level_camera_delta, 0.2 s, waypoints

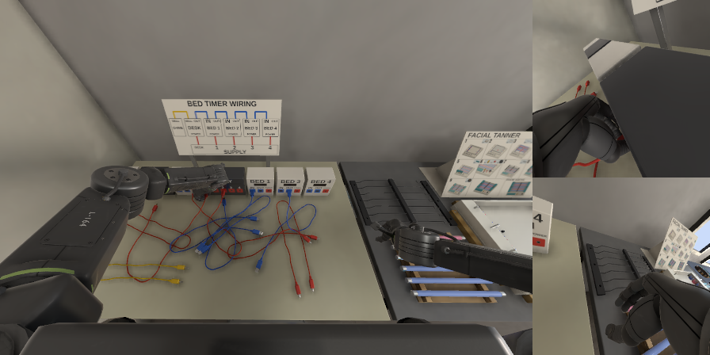R 379 572 228, -10 99 10, 71 0 71, 27, tips 13 19 104, 17 59 105, 3 59 105, -11 59 102, -23 62 91. L -271 659 450, 1 99 14, 100 0 -6, 8, tips 13 -29 104, 19 -50 106, 3 -49 105, -10 -45 103, -23 -45 92. Base. Head 0 50. Camera 705, 0 77 64, 100 0 0

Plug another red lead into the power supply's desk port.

R500500500500500500501t500500500i500501500m500500500r500500500l500499500 L500500501500500500492t503472487i497518493m501509496r500505498l500501500 B500500500 E500500
